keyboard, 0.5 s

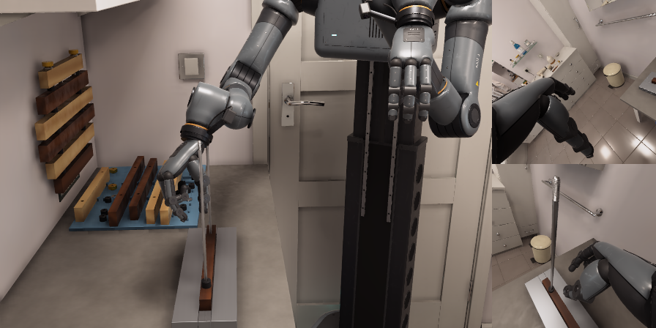R -113 427 955, 26 93 -26, -85 10 -51, 17, tips 17 23 124, 26 69 125, 6 44 75, -13 41 66. L 263 217 918, 0 100 0, 23 0 97, 96, tips 17 13 122, 29 -106 123, 6 -107 125, -18 -107 121. Camera 627, -1 33 94, 100 2 0

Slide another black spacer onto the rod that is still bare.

R> a26 r73 w75 i7 e18
